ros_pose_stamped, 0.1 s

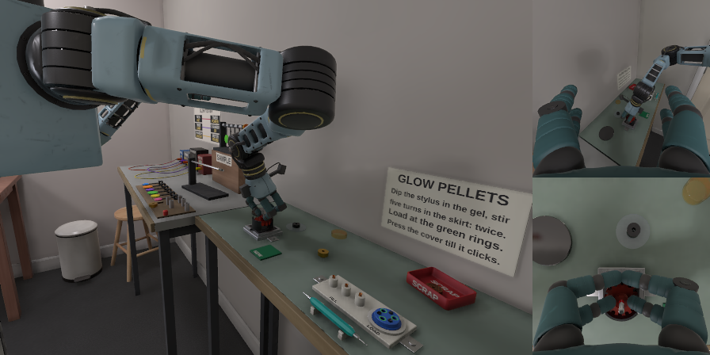R 488 -185 40, 33 -10 -94, -27 -96 0, 0, tips 19 -6 108, 19 7 108, -19 15 109, -19 -15 109. L 443 93 381, 25 -96 -13, -97 -25 -4, 112, tips 19 66 131, 19 -66 131, -19 -66 131, -19 66 131. Base. Camera -57 -646 316, 73 64 -22, 66 -75 2
right_pose: {position: {x: 0.4880, y: -0.1847, z: 0.0402}, orientation: {x: 0.976, y: -0.132, z: 0.174, w: 0.025}}
right_gripper: {position: 0.0000}
right_thumb: {thumb_x: 0.0186, thumb_y: -0.0058, thumb_z: 0.1084}
right_index: {index_x: 0.0186, index_y: 0.0073, index_z: 0.1085}
right_middle: {middle_x: -0.0186, middle_y: 0.0151, middle_z: 0.1094}
right_ring: {ring_x: -0.0186, ring_y: -0.0146, ring_z: 0.1093}
left_pose: {position: {x: 0.4429, y: 0.0925, z: 0.3809}, orientation: {x: 0.584, y: -0.471, z: 0.531, w: 0.394}}
left_gripper: {position: 0.1117}
left_thumb: {thumb_x: 0.0186, thumb_y: 0.0661, thumb_z: 0.1310}
left_index: {index_x: 0.0186, index_y: -0.0662, index_z: 0.1310}
left_middle: {middle_x: -0.0186, middle_y: -0.0662, middle_z: 0.1310}
left_ring: {ring_x: -0.0186, ring_y: 0.0662, ring_z: 0.1310}
base: {forward: 0.0000, left: 0.0000, turn_left: 0.000}

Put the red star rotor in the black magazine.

right_pose: {position: {x: 0.4878, y: -0.1845, z: 0.0351}, orientation: {x: 0.976, y: -0.132, z: 0.174, w: 0.025}}
right_thumb: {thumb_x: 0.0186, thumb_y: -0.0040, thumb_z: 0.1077}
right_index: {index_x: 0.0186, index_y: 0.0053, index_z: 0.1079}
right_middle: {middle_x: -0.0186, middle_y: 0.0123, middle_z: 0.1071}
right_ring: {ring_x: -0.0186, ring_y: -0.0120, ring_z: 0.1071}
left_pose: {position: {x: 0.4428, y: 0.0926, z: 0.3809}, orientation: {x: 0.584, y: -0.471, z: 0.531, w: 0.394}}
base: {forward: 0.0001, left: -0.0001, turn_left: 0.000}
